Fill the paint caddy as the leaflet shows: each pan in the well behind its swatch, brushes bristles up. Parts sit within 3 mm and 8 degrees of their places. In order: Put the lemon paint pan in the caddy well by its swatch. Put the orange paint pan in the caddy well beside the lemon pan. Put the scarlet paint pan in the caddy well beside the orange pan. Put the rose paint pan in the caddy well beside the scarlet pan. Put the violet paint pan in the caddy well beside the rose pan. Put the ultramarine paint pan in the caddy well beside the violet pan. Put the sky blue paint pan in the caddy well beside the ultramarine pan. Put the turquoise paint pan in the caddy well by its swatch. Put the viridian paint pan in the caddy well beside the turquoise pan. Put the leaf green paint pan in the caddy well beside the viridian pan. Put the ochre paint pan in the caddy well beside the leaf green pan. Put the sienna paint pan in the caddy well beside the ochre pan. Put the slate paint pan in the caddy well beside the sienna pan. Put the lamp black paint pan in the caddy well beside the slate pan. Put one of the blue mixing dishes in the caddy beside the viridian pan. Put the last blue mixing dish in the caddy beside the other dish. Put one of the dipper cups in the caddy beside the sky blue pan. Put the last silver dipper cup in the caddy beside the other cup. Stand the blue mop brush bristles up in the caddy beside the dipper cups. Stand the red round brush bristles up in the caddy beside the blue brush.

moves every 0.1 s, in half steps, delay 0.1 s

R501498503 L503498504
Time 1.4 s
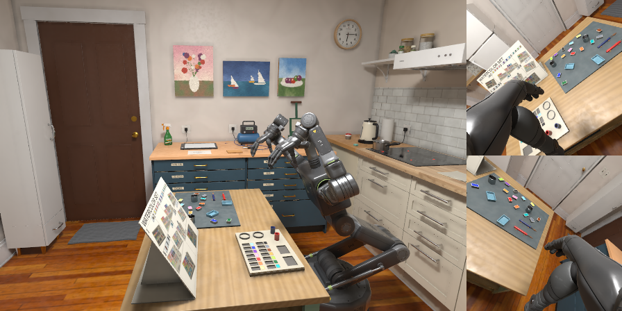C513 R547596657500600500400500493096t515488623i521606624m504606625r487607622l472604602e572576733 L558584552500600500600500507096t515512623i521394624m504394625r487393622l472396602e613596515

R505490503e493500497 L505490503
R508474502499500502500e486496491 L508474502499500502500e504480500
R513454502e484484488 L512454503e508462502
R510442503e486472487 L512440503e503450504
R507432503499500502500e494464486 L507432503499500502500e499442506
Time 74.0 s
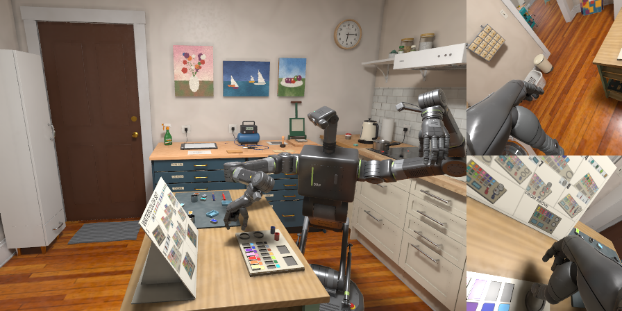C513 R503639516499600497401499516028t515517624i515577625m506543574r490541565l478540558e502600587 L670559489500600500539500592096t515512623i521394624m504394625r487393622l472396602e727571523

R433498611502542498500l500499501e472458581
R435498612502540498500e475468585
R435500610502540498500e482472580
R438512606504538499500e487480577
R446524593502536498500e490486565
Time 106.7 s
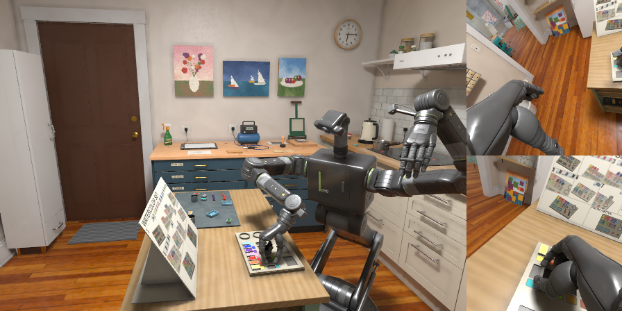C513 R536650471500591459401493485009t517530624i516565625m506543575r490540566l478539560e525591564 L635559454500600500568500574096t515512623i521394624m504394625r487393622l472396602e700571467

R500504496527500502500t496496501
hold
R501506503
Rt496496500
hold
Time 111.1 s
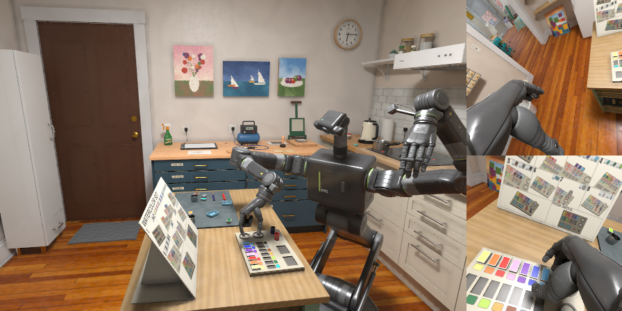C513 R518639504505593463400503495027t515518625i515576625m506543574r490540566l478539560e510585595 L635559454500600500568500574096t515512623i521394624m504394625r487393622l472396602e699572467

R446498614511512498500e491498602
R449498611511512498500
R448500613511512498500
R447498610511510500500
R447498610511510500500
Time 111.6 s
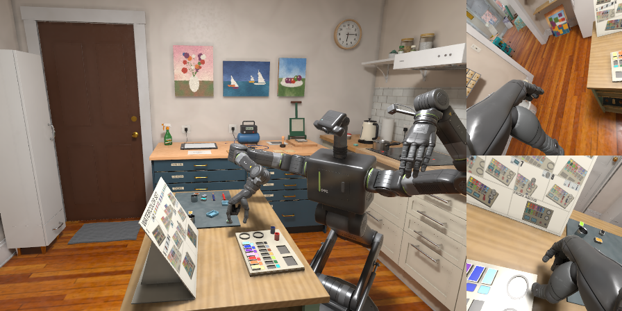C513 R506639530502596471400504504027t515518625i515576625m506543574r490540566l478539560e508586620 L635559454500600500568500574096t515512623i521394624m504394625r487393622l472396602e700571467

R447498610511510500500
R448498613511512500500e523516597
R449498611511512500500e529518592
R449498611511512500500e531520587
R447498610511512498500
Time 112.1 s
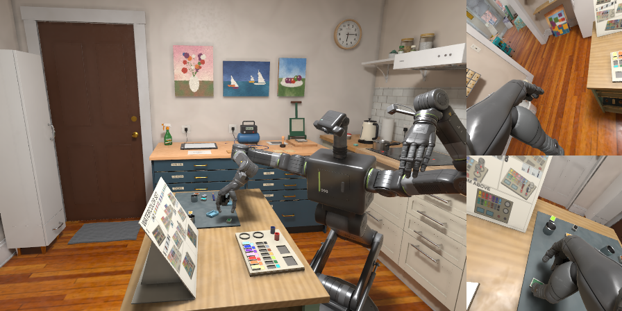C513 R493639557501598479401503513027t515518625i515576625m506543574r490540566l478539560e513590643 L634559454500600500568500574096t515512623i521394624m504394625r487393622l472396602e699571467

R446498612511512498500
R446498612511510500500
R449498611511510500500
R449498611511510500500
R450498609511512500500
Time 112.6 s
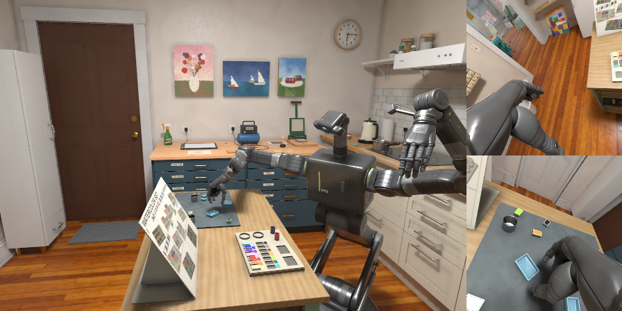C513 R480639583500599487402503522027t515518625i515576625m506543574r490540566l478539560e522597661 L634559454500600500568500574096t515512623i521394624m504394625r487393622l472396602e699571467

R447498610511512500500
R447498610511512500500
R447498610509510499500
R452506604509510499500e531522527
R456516592508510501500e526522521
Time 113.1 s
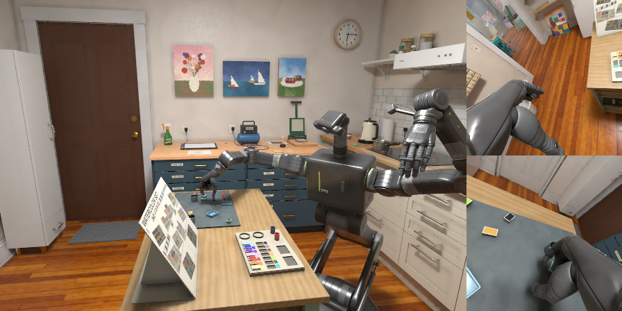C513 R467639610500600495405502531027t515518625i515576625m506543574r490540566l478539560e531603672 L634559454500600500568500574096t515512623i521394624m504394625r487393622l472396602e699571467

R469528565508508501500
R481532538
R496526516
hold
hold
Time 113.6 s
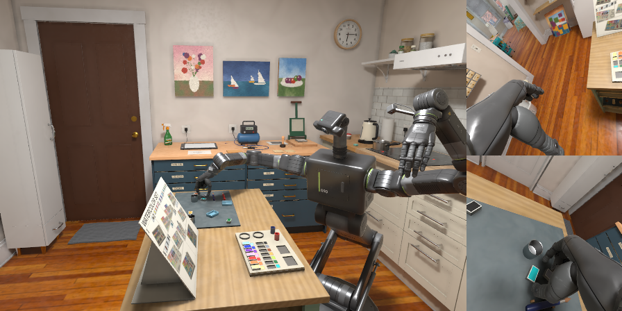C513 R461645624501600500407501536027t515518625i515576625m506543574r490540566l478539560e535606676 L634559454500600500568500574096t515512623i521394624m504394625r487393622l472396602e699572467

R501496498
hold
R501510498t500507500i500495500
R504532495500502500500i500489500
R504542495
R503528497500502500500t500505500i500495500
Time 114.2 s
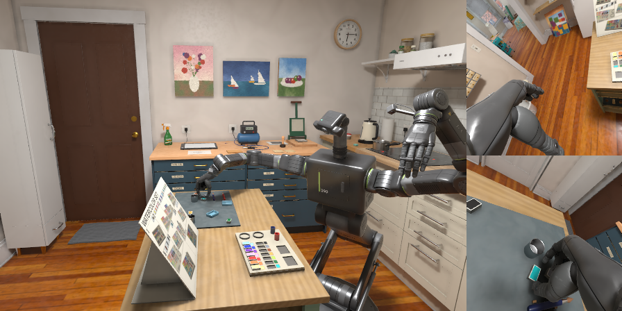C513 R461648624500600500407500536020t515522625i515572625m506543574r490540566l478539560e535606676 L634559454500600500568500574096t515512623i521394624m504394625r487393622l472396602e699572467

R503510499t500503499i500498499
Rt501509498i501493498m500500498r500500498l501501498
Rt501510498i501490498m500500497r500500497
R500498500t501510498m500500497l501500497
Rt501511497i502489497m500500497r500500497l500500497
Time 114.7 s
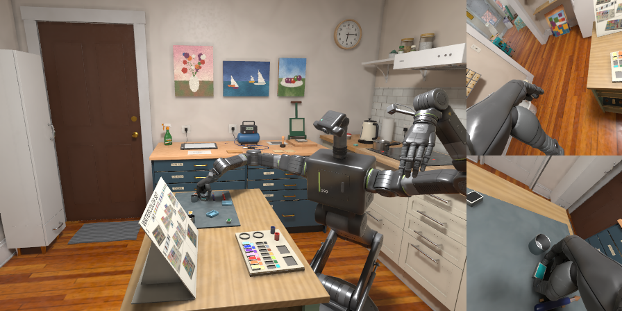C513 R461652624500600500407500537014t515526624i515566625m506543573r490540565l479539558e535606676 L634559454500600500568500574096t515512623i521394624m504394625r487393622l472396602e699572467

Rt501513497i502487497m500500497r500500497
Rt501514497i502486496m500500497r500500497l501500498
Rm500500497r500500497l501501498
R504484495
R507458488t501513497i502488497m500500497r500501497l500500498
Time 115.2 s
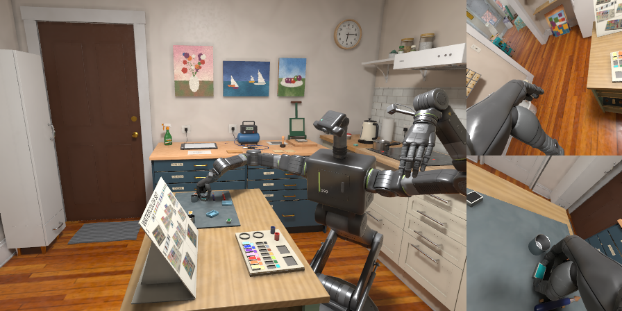C513 R461652624500600500407500537013t515526624i515566625m507544568r490540560l479540555e535606676 L634559454500600500568500574096t515512623i521394624m504394625r487393622l472396602e699572467

R518436464499496502500t501512497i501490497m500500497l500500498
R535434432499492502500t501511498m500500497r500501498
R549448405497490501500t501510498i501491498m500501498l500501499
R555468390497490501500m500501498r500501499l500501499
R557484385497488501500
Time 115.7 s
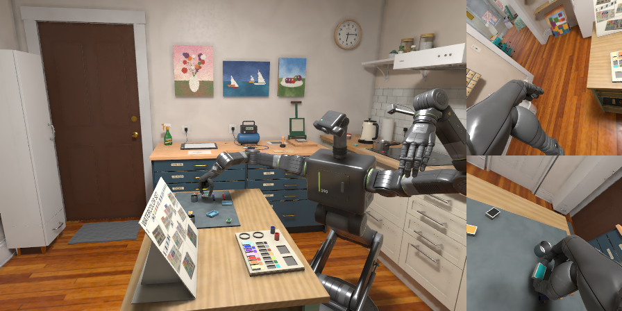C513 R466640613499600499406499533014t515526625i515566625m507544564r490541557l479540552e531603672 L634559454500600500568500574096t515512623i521394624m504394625r487393622l472396602e699572467

R557494385497488503500t501509498i501491498m500501499r499501499l500501499
R557498385497488503500t501508498i501492498r499501499e451468438
R557498385497488501500i501493498m500500501e450462429
R559498385497488501500t500507498r500501501l501500501e451456421
R559498385497488501500
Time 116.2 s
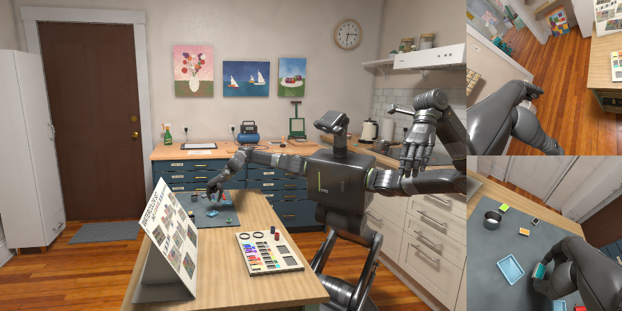C513 R479639585497600497403498524015t515526624i515566625m507545563r490542556l478542551e520596659 L634559454500600500568500574096t515512623i521394624m504394625r487393622l472396602e700571467

R559498385496488500500t500510498i501489498
R557496385496488500500t501514497i502486496
R556496387495488502500t501515497r500500499l500500499e470466392
R556498387497488503500t501513497i502487496m500500499
R556496387497488503500t501512497i501489497
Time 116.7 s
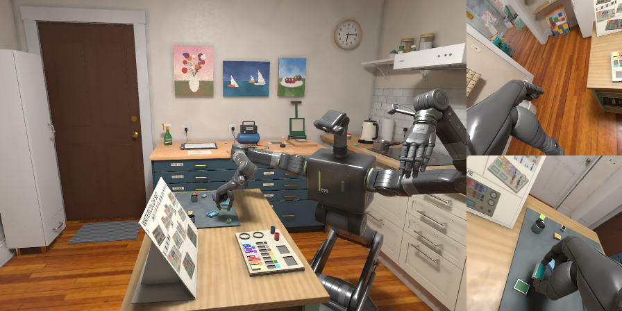C513 R493639557497600494401498515014t515526624i515566625m507545564r490543557l479542552e511588636 L634559454500600500568500574096t515512623i521394624m504394625r487393622l472396602e700571467

R559496385497488501500t501511497i501490497
R558498387496488500500t501510498i501491498e499480384
R556498387495488502500
R556498387495488502500
R558498387497486503500
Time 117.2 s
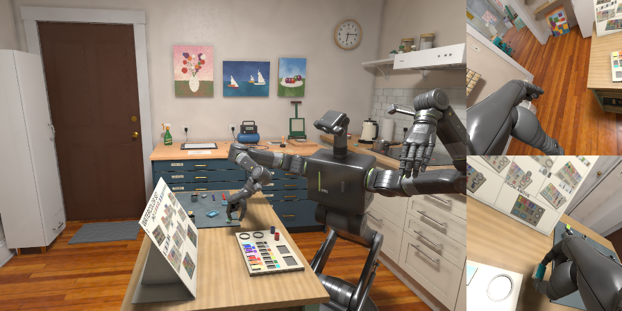C513 R506639530496600491400496505014t515526624i515566625m507545563r490543556l478542551e509583608 L634559454500600500568500574096t515512623i521394624m504394625r487393622l472396602e700571467

R559498385497486501500t501509498e527494390
R556498387497488501500t501508498i502491498
R556496387495488502500i502492498
R555496388495488502500i501492498m500500501
R556498387495488502500i501491498e553508400
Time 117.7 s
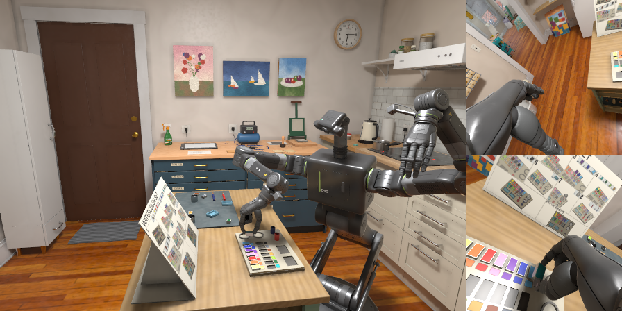C513 R519639502495599489400495495015t515526624i515566626m507545563r490543556l478542551e516582581 L635559454500600500568500574096t515512623i521394624m504394625r487393622l472396602e700571467

R555498388495488502500t501510498i501489497e560504405
R555508390497488503500t501511498e565512409
R551520400497488503500m500500499e563524419
R539536421e555530435
R523542451496494500500
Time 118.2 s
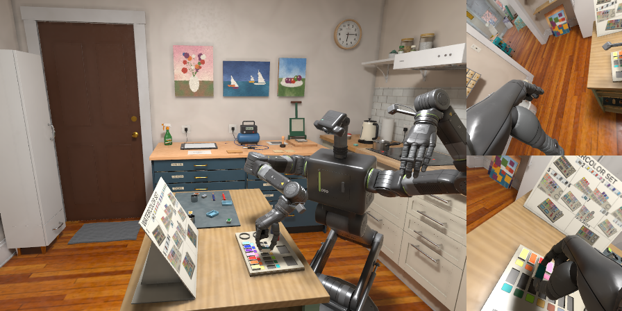C513 R533641476495599487401493486014t515526624i515566625m507545563r490543556l478542551e530585559 L635559454500600500568500574096t515512623i521394624m504394625r487393622l472396602e699571467

R510538478t501510498i502491498
R501520496t500509498i501491498
Ri501492498
Rt501508498
Ri501492498m500500501
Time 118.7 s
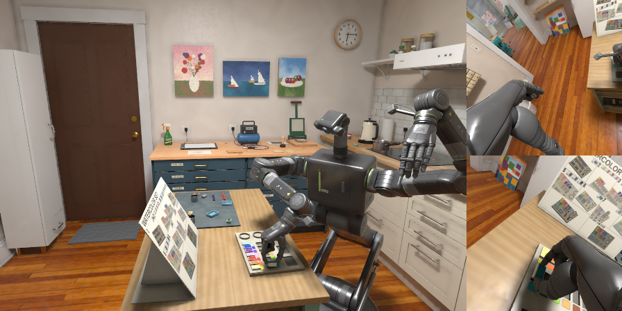C513 R536647469495599485402492483015t515526625i515566625m507545563r490543556l478542551e534590554 L634559454500600500568500574096t515512623i521394624m504394625r487393622l472396602e699571467

R499498504l500500501
R498504506494500500500
R497508507489502500500t501510498i502490498
R497510507
R498506506l500500499
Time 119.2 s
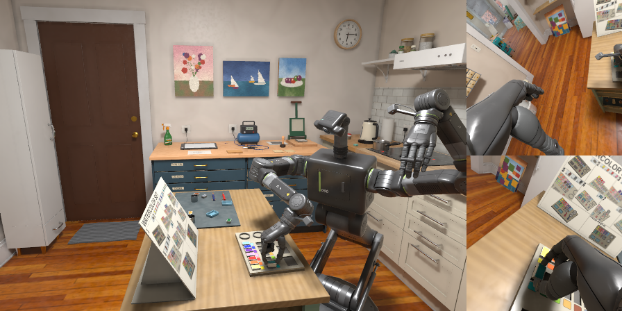C513 R536648469495598482402492484015t515526624i515566625m507545563r490543556l478542552e533590555 L635559454500600500568500574096t515512623i521394624m504394625r487393622l472396602e699571467

R502504505498500499500m500500499
R504502506499500497500
R502500507502500490500t500508499i500492498
R497500503506500485500m500500501
R494502498517500489500t500507499i500493498l501500501
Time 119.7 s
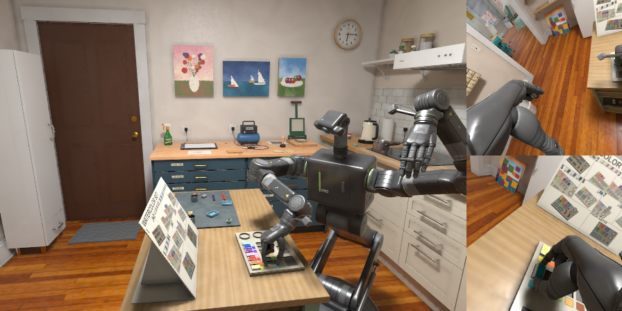C513 R536650470497598480401493484014t515526624i515566626m507545563r490543556l478542551e532591556 L635559454500600500568500574096t515512623i521394624m504394625r487393622l472396602e699571467

R498502493529500498500t500506498i501494498m500500502r500500501
R502500494525500503500t501505499i501496499m500500502r500499502l501499502
Rm500499503r500499503l501499502
Rt501507498i501492498
Rt502512497i502487496m500500501
